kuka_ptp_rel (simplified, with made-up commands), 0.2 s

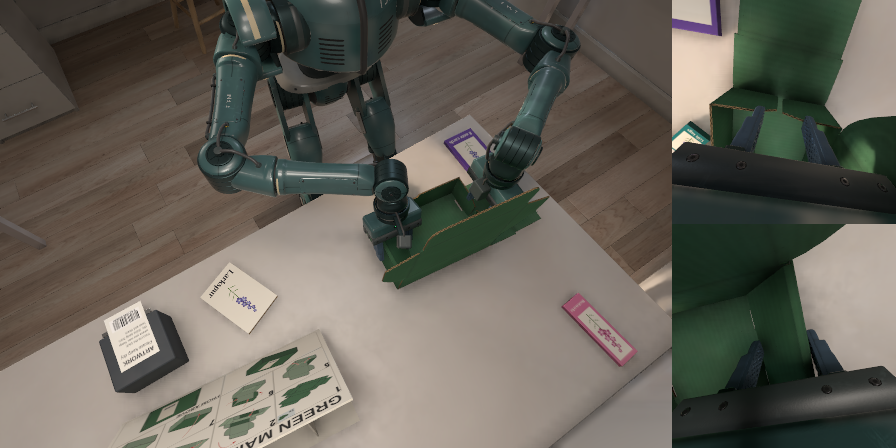R joints 85 28 -89 93 -109 82 64, 536 -94 45, 28 1 -96, 3 -100 0, 55. L joints 86 25 -81 80 -96 97 145, 532 116 81, 1 0 -100, 100 2 1, 49. Torso joints 275. Base. Camera 774 -314 836, -39 15 -91, 39 92 -2

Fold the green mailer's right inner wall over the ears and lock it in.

R: PTP_REL {A1 -0.97, A2 2.37, A3 -1.40, A4 4.22, A5 -5.60, A6 -2.54, A7 3.07}
R: GRIP(45.8)
L: GRIP(49.6)
